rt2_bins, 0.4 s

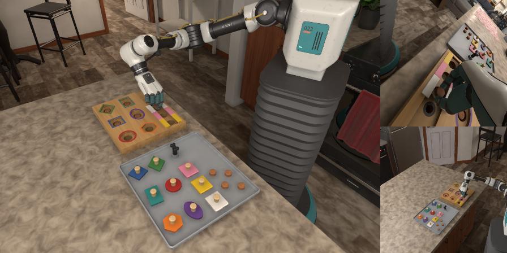R 403 -469 41, 0 0 -100, 30 95 0, 8, tips 15 31 124, 15 61 125, 7 45 63, -10 42 56, -22 42 51. Base. Camera 1086 105 662, -66 -40 -64, -51 86 -1

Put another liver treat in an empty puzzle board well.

0 128 128 127 128 128 128 239 127 119 130 126 137 131 128 128 128 128 128 128 128 128 128 128 128 128
